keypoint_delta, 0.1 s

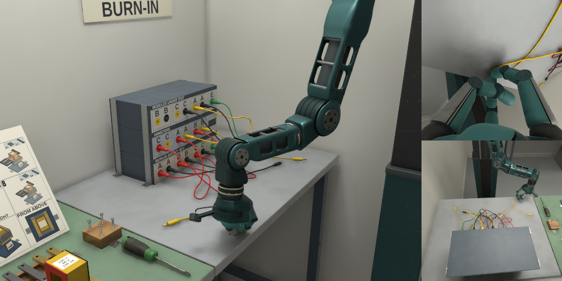R 66 581 941, 16 85 49, 27 -52 81, 11, tips 0 30 106, 6 3 147, -5 3 146. Base. Camera 1441, 0 34 94, 100 1 0

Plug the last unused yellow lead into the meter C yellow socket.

R491499482494506488496499502i484491488m516491488 B500500500
